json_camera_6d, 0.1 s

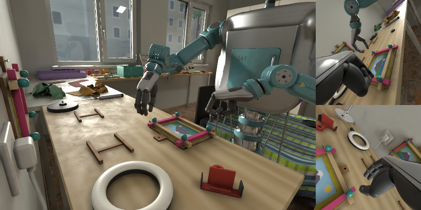R -39 19 586, -3 95 30, -49 24 -84, 26, tips 16 26 124, 23 67 125, 7 67 125. L 186 49 550, -33 89 33, 93 35 -3, 0, tips 21 -44 80, 17 -48 125, 6 -44 74. Base. Camera 275, 4 -95 -30
{"right": {"position": [-0.039, 0.019, 0.586], "rotation": [0.872, 0.173, -0.458, -0.489, 0.243, -0.838], "gripper": 0.026, "thumb": [0.016, 0.026, 0.124], "index": [0.023, 0.067, 0.125], "middle": [0.007, 0.067, 0.125]}, "left": {"position": [0.186, 0.049, 0.550], "rotation": [0.141, -0.298, 0.944, 0.935, 0.354, -0.028], "gripper": 0.000, "thumb": [0.021, -0.044, 0.080], "index": [0.017, -0.048, 0.125], "middle": [0.006, -0.044, 0.074]}, "base": [0.000, 0.000, 0.000]}

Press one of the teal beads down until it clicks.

{"right": {"position": [-0.075, 0.003, 0.614], "rotation": [0.872, 0.175, -0.458, -0.489, 0.244, -0.837], "gripper": 0.026, "thumb": [0.016, 0.026, 0.124], "index": [0.023, 0.067, 0.125], "middle": [0.007, 0.067, 0.125]}, "left": {"position": [0.182, 0.048, 0.555], "rotation": [0.167, -0.292, 0.942, 0.924, 0.379, -0.047], "gripper": 0.000, "thumb": [0.021, -0.044, 0.080], "index": [0.017, -0.048, 0.125], "middle": [0.006, -0.044, 0.074]}, "base": [0.000, 0.000, 0.000]}
